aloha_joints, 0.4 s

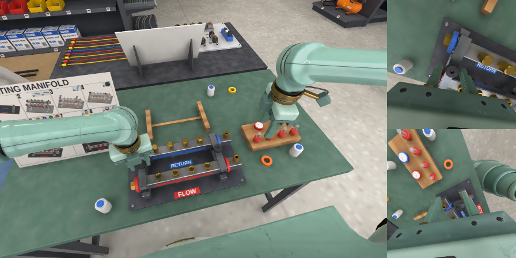R joints 93 68 -101 122 113 -96 10, 371 -302 221, 1 0 -100, -97 26 -1, 48. L joints 77 27 -103 100 98 -87 -68, 401 96 98, 0 0 -100, 16 -99 0, 41. Torso joints 451. Base. Camera 106 -17 631, 59 -14 -79, -23 -97 0
[1.344, 0.473, -1.792, 1.753, 1.703, -1.524, -1.182, 0.38, 1.628, 1.180, -1.764, 2.136, 1.978, -1.684, 0.168, 0.44, 0.451, 0.000, 0.000, 0.000]

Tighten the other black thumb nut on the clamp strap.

[1.391, 0.459, -1.848, 1.752, 1.716, -1.478, -0.405, 0.38, 1.631, 1.181, -1.764, 2.138, 1.981, -1.686, 0.170, 0.44, 0.450, 0.000, 0.000, 0.000]
